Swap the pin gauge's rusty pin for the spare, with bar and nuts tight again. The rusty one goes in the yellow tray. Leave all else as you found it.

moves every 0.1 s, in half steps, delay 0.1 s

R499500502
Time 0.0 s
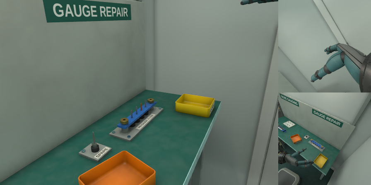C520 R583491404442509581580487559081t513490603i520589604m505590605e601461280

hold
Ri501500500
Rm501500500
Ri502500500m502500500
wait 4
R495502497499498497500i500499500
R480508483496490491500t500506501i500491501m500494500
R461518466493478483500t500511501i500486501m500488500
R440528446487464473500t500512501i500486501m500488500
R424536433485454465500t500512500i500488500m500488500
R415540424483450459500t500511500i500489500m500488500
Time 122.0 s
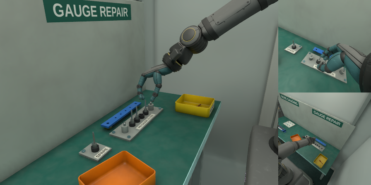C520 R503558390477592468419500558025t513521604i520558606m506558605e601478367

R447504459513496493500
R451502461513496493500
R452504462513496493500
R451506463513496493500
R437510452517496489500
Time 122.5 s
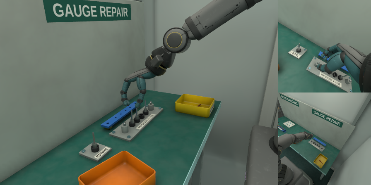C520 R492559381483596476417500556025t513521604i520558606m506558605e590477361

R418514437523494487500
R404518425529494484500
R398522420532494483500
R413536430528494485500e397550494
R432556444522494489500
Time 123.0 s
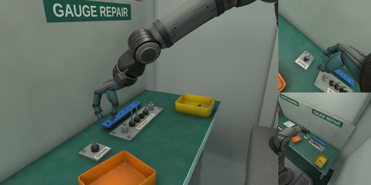C520 R476562370495599490415500552025t513521604i520558606m506558605e573482362

R460570468
R481572484505498498500
R496560495
R500544500
R502526501
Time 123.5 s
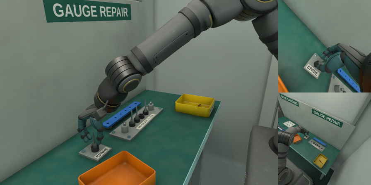C520 R466576362500600500414500550025t513521604i520558606m506558605e559491361

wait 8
R501498503
hold
hold
hold
R504498502t500504501i500494500m500495500
R505498503
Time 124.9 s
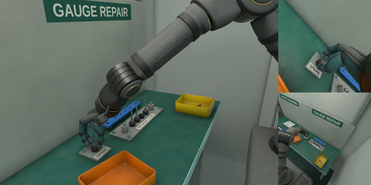C520 R466579363500600500414500550025t513521604i520558606m506558605e558492361

Rt500505500i500493499m500495500
Rt500506500i500493500m500495500
Rt500506500i500494500m500495500
Rt500505500i500494500m500494500
Rt500506500i500493500m500494500
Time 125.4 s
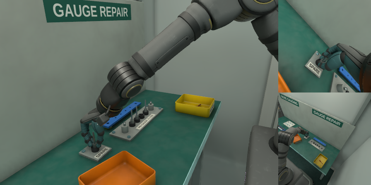C520 R467579363500600500414500550009t513527605i520549606m506550606e558492361

Rt500501499i500498499m500494499
Rt500505498i499497498m499498498
R500496500t501510497i498496498m499497498
R502480501t502514495i498494498m499496497
R502460501
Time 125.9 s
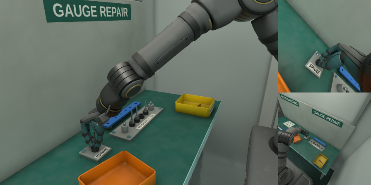C520 R467579363500600500414500550005t512529605i521546605m505547605e558492361

R503432504t501512496i498493497
R507414513t501511497i498492497
R526420541m500495498
R548440572
R565466597
